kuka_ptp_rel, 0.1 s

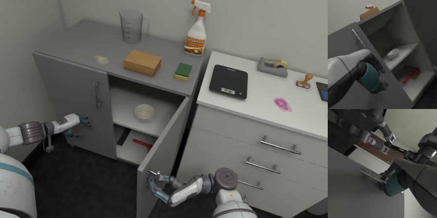R joints 94 10 -80 77 -35 93 -2, 507 250 733, -51 86 -5, -86 -51 1, 0, tips 21 55 151, 31 65 155, 6 61 152. L joints -31 34 42 116 10 -8 49, 336 695 578, 42 17 -89, -82 -34 -45, 31, tips 22 -32 153, 30 -83 155, 5 -84 154. Torso joints 264. Camera 320 -38 1450, 38 58 -72, 88 -46 10

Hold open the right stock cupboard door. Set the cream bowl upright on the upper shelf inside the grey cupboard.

L: PTP_REL {A1 -0.09, A2 -0.09, A3 0.04, A4 0.02, A5 0.00, A6 0.10, A7 -0.02}
L: GRIP(30.5)
